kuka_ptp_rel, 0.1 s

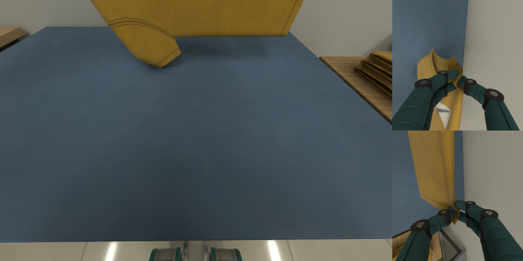R joints 90 68 -56 107 68 -82 60, 576 -212 351, 66 1 -75, 75 0 66, 0, tips 0 -9 145, 12 3 147, -12 4 146. L joints 97 71 -66 108 -110 77 62, 576 224 348, 66 1 -75, 75 1 66, 0, tips 0 8 145, 12 -5 146, -12 -6 146. Torso joints 483. Base. Head 0 55. Camera 180 0 228, 57 0 -82, 0 -100 0

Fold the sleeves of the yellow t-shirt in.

R: PTP_REL {A1 -0.83, A2 0.89, A3 0.24, A4 2.37, A5 0.02, A6 -0.17, A7 1.44}
L: PTP_REL {A1 -0.61, A2 0.90, A3 0.12, A4 2.36, A5 -0.18, A6 0.23, A7 1.43}
